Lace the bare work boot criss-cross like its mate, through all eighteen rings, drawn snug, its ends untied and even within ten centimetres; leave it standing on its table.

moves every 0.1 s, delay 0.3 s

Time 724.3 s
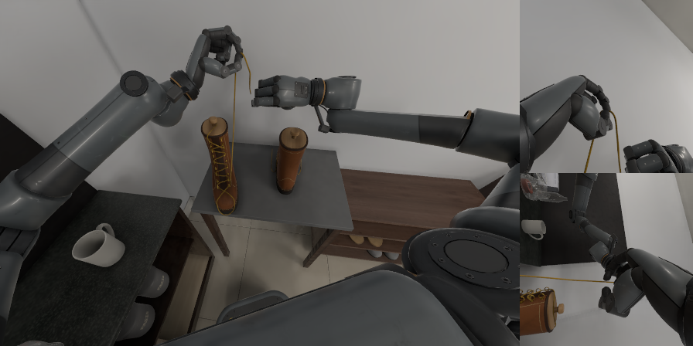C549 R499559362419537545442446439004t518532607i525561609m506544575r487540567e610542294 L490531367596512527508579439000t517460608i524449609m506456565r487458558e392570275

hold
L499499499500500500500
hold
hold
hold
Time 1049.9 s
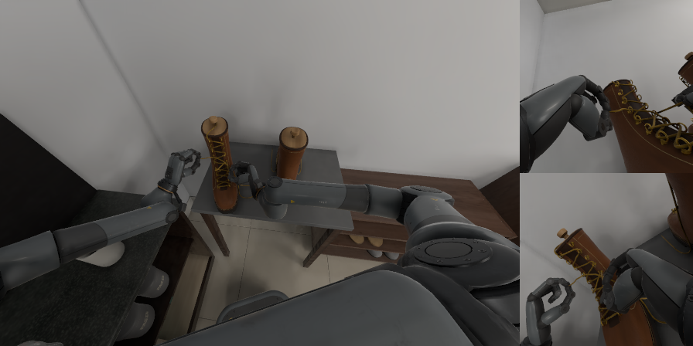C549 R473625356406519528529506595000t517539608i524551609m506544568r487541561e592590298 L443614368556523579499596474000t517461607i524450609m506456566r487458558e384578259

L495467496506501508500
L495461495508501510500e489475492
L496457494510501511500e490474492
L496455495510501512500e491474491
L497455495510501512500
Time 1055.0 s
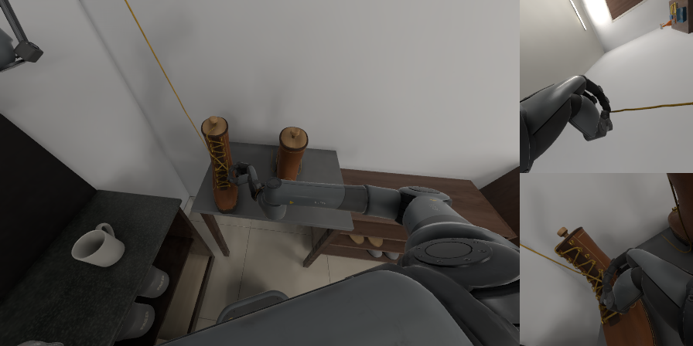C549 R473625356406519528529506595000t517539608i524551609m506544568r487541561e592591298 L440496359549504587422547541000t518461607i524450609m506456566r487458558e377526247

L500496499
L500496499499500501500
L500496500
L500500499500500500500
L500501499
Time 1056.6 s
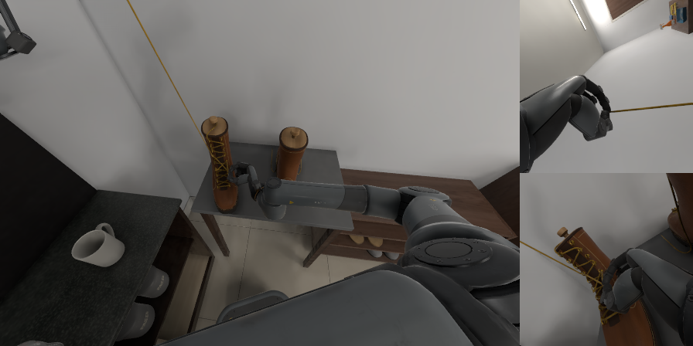C549 R473625356406520529530504595000t517539608i524551609m506544568r487541561e591591298 L440493359549505587422547541000t518461607i524450609m506456566r487458558e378525247

R490490500511511489500 L499497500
R490491502510511489500t501503499 L499496500
R490492504510510490500t501503498i500497498m500500499r500500499 L500491500
R490493506509509491500t501504498r500501499 L501484500
R490494508508509491500t501502499i500498499m500501498r500501498 L501478499499500501500
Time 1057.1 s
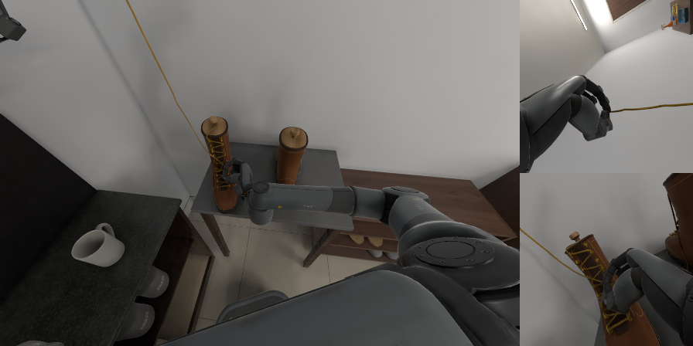C549 R469621356416529546543484589000t517540608i524550609m506544568r487541561e584595301 L440489359550505587422547542000t518461607i524450609m506456566r487458558e379524249

R491496510508508492500m500500499r500501500 L501480499
R491496511508507493500t501501499i500499499m500500501r500500501 L500485500
R491496511506507493500t501499499i500502499m500500503r500499502 L500492500
R492497510505506494500t501495500i501507500m500500506r500499505e482499507
R495498507504504496500t500493501i501510501m500500506r500499506
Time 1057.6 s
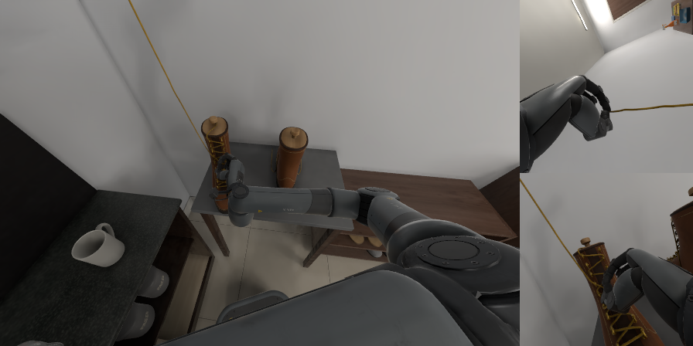C549 R464618361431534564552461576000t517540607i524550609m506544567r487542559e571599304 L441481359550506587422547541000t518461607i524450609m506456566r487458558e380521250

R497498503503502498500t500494501m500500505
R500498498501501499500i500504500 L501498500
R504497494 L500497499
R509496489 L500492499
R514494485 L500486500
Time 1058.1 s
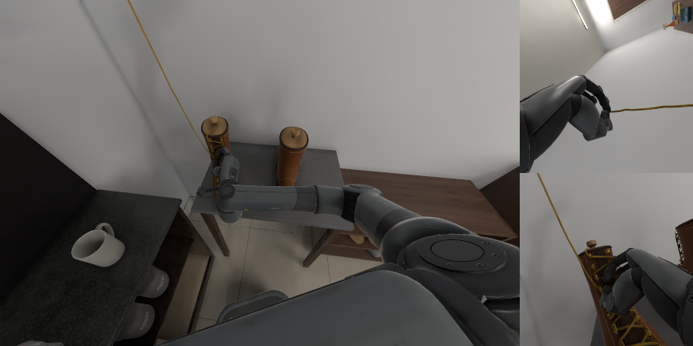C549 R461616366441534573554450567001t517534608i525559609m506544574r487541566e564599307 L441479359550506587422547541000t518461607i524450609m506456566r487458558e381520251

R519493483 L501482500500500501500
R523493484 L501480500
R520495487 L501484499
R515496492e514494498 L500489499
R508498495 L498493499
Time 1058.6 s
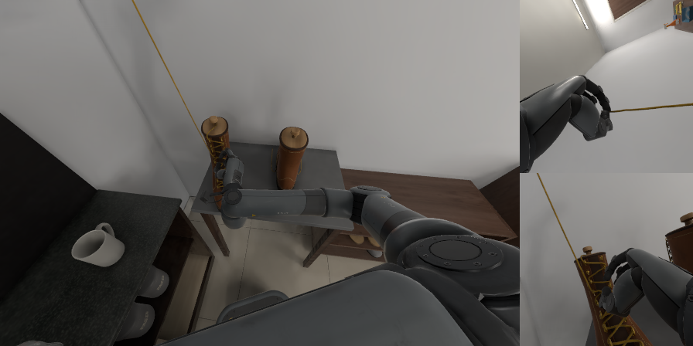C549 R467614359441534573554450567003t517532608i525560609m506544575r487541566e570599305 L440473359550507587422546542000t518461607i524450609m506456566r487458558e383518253

L499496498500500500500
R500500499
hold
hold
hold
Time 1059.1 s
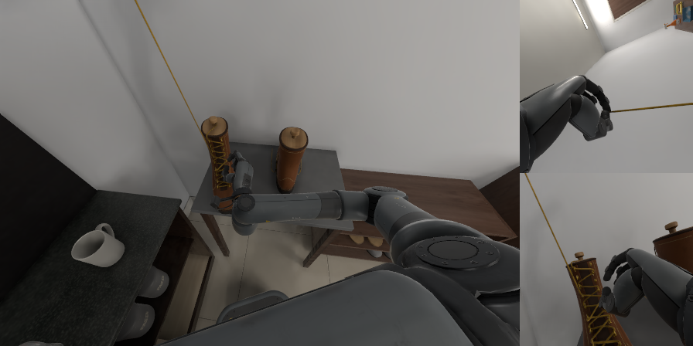C550 R474612355441534573554450567003t517532608i525560609m506544575r487541566e577597303 L441469359550507586421546541000t518461607i524450609m506456566r487458558e384516254

R498496500501499502500 L496506499
R497493500501497504500 L491515498499500501500
R494488501501495506500 L485529497e492507487
R492485503501493509500 L480540497498500502500
R490483504501492511500 L478546497498500503500
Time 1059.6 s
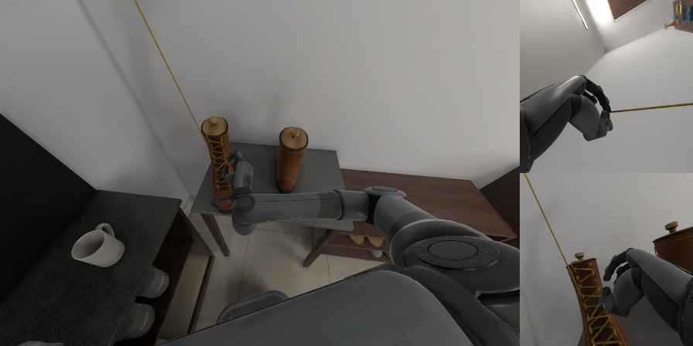C550 R473612355440533573555450567003t517532608i525560609m506544575r487541566e576597303 L440470359550507587421546541000t518461607i524450609m506456566r487458558e384517253

R490482504501492511500 L479549498498500503500
R491481504501492510500 L487550500498500503500
R491481504500491510500 L496550502498500503500
R491482504500491511500 L505551504498501503500
R490482504501491511500e500493505 L511551507498500503500e497509500
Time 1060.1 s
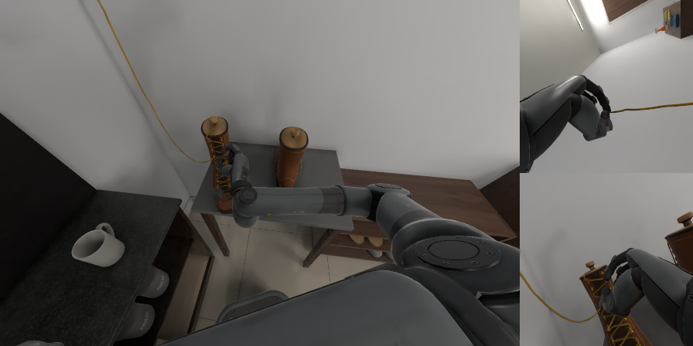C549 R468603357427520565554458573003t517532608i525560609m506544575r487541566e578596304 L430491358549511586420544540000t518461607i524450609m506456566r487458558e378523246

R490481504501491510500 L513552508498500503500e498509503
R490481505500491509500 L514551507498500502500e498511505
R490482504500491509500 L513548507498500502500e499511507
R489481504500491509500 L513543506
R489481504500491509500 L512535505499500501500
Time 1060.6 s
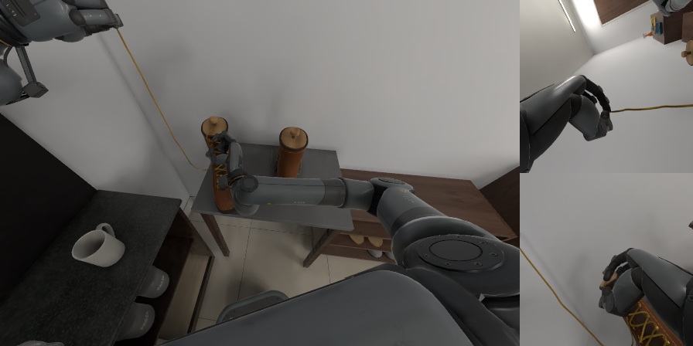C549 R462592359415503552549467581003t517532608i525560609m506544575r487541566e578592307 L432519360548516586417541539000t518461607i524450609m506456566r487458558e376529244

R490481504499491509500 L511529504499500501500
R491482504499491508500 L509523504
R491484503500492507500 L508519503
R493489503500494505500 L506514502
R496493502500497503500 L504508501
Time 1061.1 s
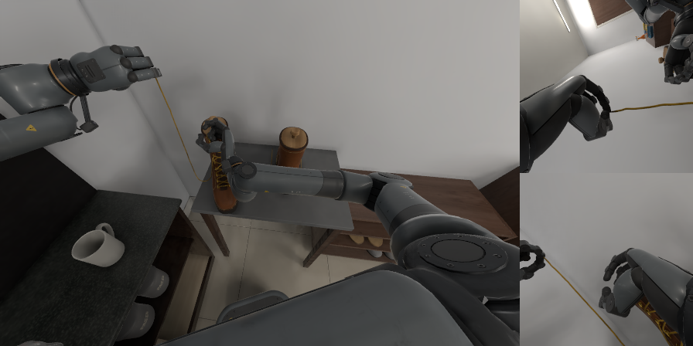C549 R456581361408488538539475588003t517532608i525560609m506544575r487541566e576590309 L439541364548519586416540538000t518461607i524450609m506456566r487458558e375535248

R498496500 L502504501
R500499499500499500500
hold
R501500500500500500500
R500500500
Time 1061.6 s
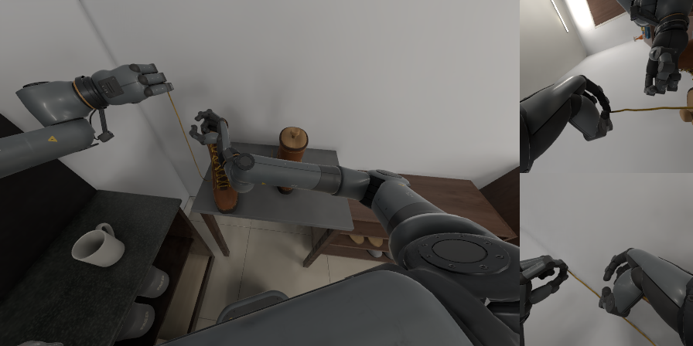C549 R453575362406480529533478592003t517532608i525560609m506544575r487541566e575590310 L442548365548519586416540538000t518461607i524450609m506456566r487458558e375538250

hold
hold
hold
hold
hold
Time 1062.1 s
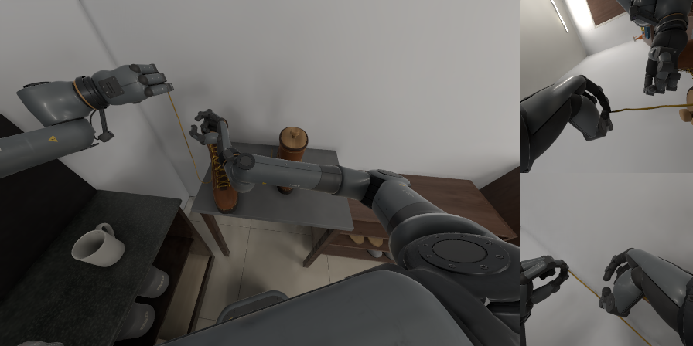C549 R453576362406480528533478592003t517532608i525560609m506544575r487541566e575590310 L442548365548519586416540538000t518461607i524450609m506456566r487458558e376538250

hold
R495499502
R489497503
R483496505500500501500
R479496506
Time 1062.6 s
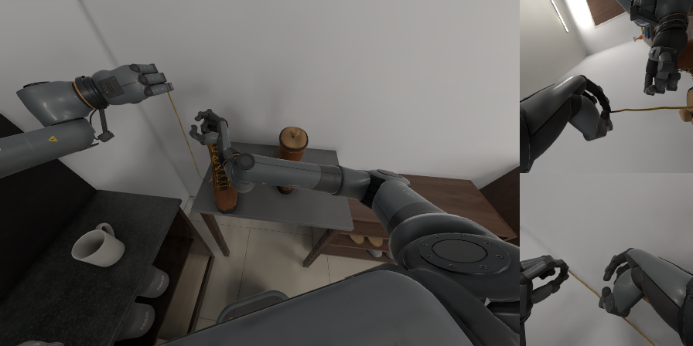C549 R453576362406480529533478592003t517532608i525560609m506544575r487541566e575590310 L442548365548519586416540538000t518461607i524450609m506456566r487458558e375538250

R480496505
R483496504499500500500
R488497503
R493497502
hold
